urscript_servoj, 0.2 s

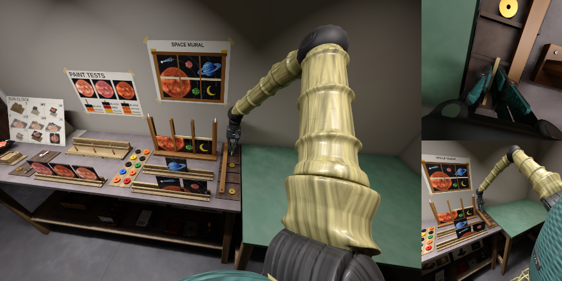R joints 139 47 -7 94 -39 -45 40, 648 -634 14, -6 7 -100, 73 68 0, 13. Torso joints 617. Base. Head -38 37. Camera 119 -55 662, 63 -49 -60, -62 -79 0
servoj([2.4261, 0.8139, -0.1308, 1.6380, -0.6834, -0.7808, 0.6942])
rq_move(226)
set_torso([0.617])
set_base([0.000, 0.000, 0.0000])
set_head([-0.6635, 0.6464])

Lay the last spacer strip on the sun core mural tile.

servoj([2.4270, 0.8140, -0.1312, 1.6382, -0.6831, -0.7815, 0.6939])
rq_move(254)
set_base([0.000, 0.000, 0.0001])
